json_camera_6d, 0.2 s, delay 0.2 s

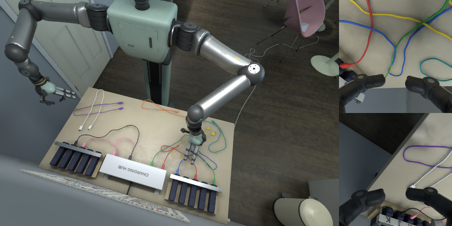R -671 -63 932, 6 65 76, 90 -36 24, 26, tips 0 -23 129, 23 101 130, 0 21 130, -23 103 129. L 168 198 885, 23 71 66, 61 -64 47, 25, tips 0 22 128, 23 -102 129, 0 -21 131, -23 -103 129. Base. Camera 966, 5 -46 -89
{"right": {"position": [-0.671, -0.063, 0.932], "rotation": [-0.426, -0.671, 0.608, 0.903, -0.360, 0.235], "gripper": 0.026, "thumb": [0.000, -0.023, 0.129], "index": [0.023, 0.101, 0.130], "middle": [0.000, 0.021, 0.130], "ring": [-0.023, 0.103, 0.129]}, "left": {"position": [0.168, 0.198, 0.885], "rotation": [-0.758, -0.293, 0.582, 0.609, -0.636, 0.473], "gripper": 0.025, "thumb": [0.000, 0.022, 0.128], "index": [0.023, -0.102, 0.129], "middle": [0.000, -0.021, 0.131], "ring": [-0.023, -0.103, 0.129]}, "base": [0.000, 0.000, 0.000]}

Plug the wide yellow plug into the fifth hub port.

{"right": {"position": [-0.672, -0.063, 0.933], "rotation": [-0.425, -0.671, 0.608, 0.903, -0.360, 0.235], "gripper": 0.025, "thumb": [0.000, -0.023, 0.129], "index": [0.023, 0.103, 0.130], "middle": [0.000, 0.021, 0.131], "ring": [-0.023, 0.103, 0.129]}, "left": {"position": [0.232, 0.148, 0.928], "rotation": [-0.928, 0.161, 0.336, 0.041, -0.852, 0.522], "gripper": 0.025, "thumb": [0.000, 0.022, 0.129], "index": [0.023, -0.102, 0.129], "middle": [0.000, -0.021, 0.131], "ring": [-0.023, -0.103, 0.129]}, "base": [0.000, 0.000, 0.000]}
